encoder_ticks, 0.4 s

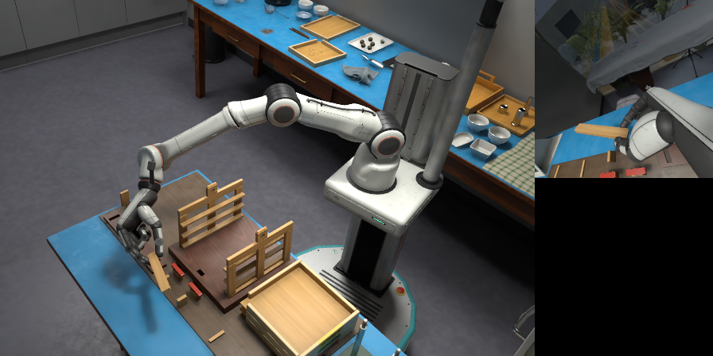R joints 43 64 57 45 73 -43, 758 -311 138, 22 86 -46, 86 -40 -32, 7, tips 21 48 176, 22 88 177, 9 64 89, -14 60 79, -31 59 72. Torso joints 580. Base. Camera 1356 468 1255, -63 -43 -65, -62 78 7
2540,2780,2697,2555,2882,1558,7,21,48,176,22,88,177,9,64,89,-14,60,79,-31,59,72,580,0,0,2048

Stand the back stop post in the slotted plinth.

2536,2720,2745,2548,2887,1849,0,21,61,172,24,75,173,9,64,89,-14,60,79,-30,59,73,580,0,0,2048
